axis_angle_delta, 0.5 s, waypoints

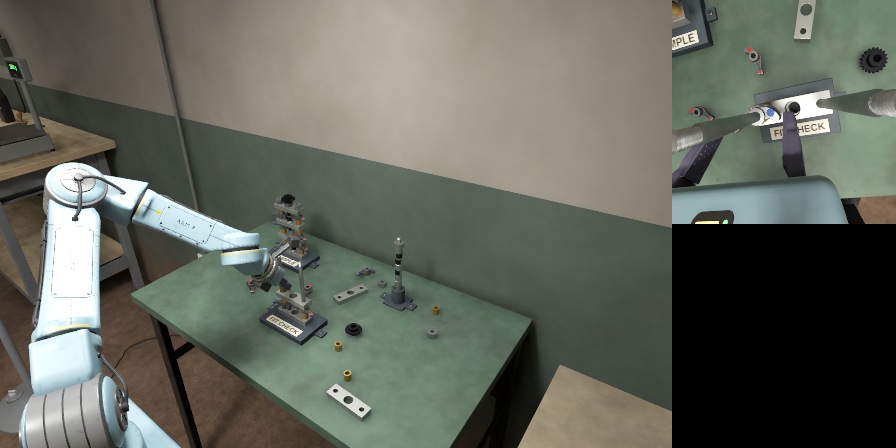R 579 108 120, 58 0 -82, -1 -100 -1, 72. Base. Camera -26 -592 767, 67 58 -47, 63 -77 -5

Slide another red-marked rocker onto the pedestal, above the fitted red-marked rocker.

position: -2.4 4.2 6.9; rotation: -0.06 0.02 -1.00 5.1
base: 0.0 0.0 0.0
